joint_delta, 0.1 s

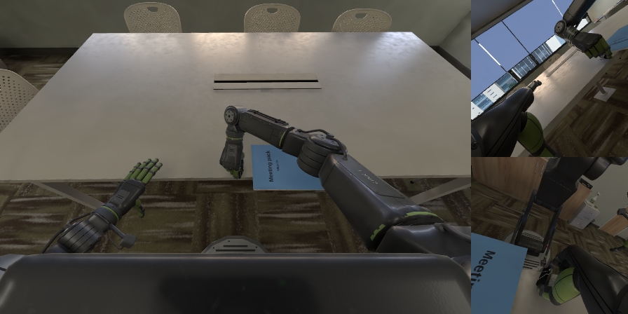R joints 60 1 -78 50 91 -101 -111, 410 -11 771, -4 -14 -99, -95 30 -1, 18, tips 19 23 124, 15 67 125, 6 45 63, -11 43 56, -22 42 51. L joints -51 50 8 127 3 -10 37, 317 291 805, 43 -15 -89, -84 29 -45, 96, tips 15 36 106, 26 -143 96, 4 -153 102, -17 -145 97, -39 -125 83. Torso joints 424. Base. Head 0 57. Camera 91 2 1379, 54 0 -84, 0 -100 0

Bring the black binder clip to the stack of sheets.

R506486491480494487466485t500514497i501488497m500500500r501500501l500500500 L500500500500500500500499t500500500i500500500m500500500r500501500l501500500 B500500500 E499500
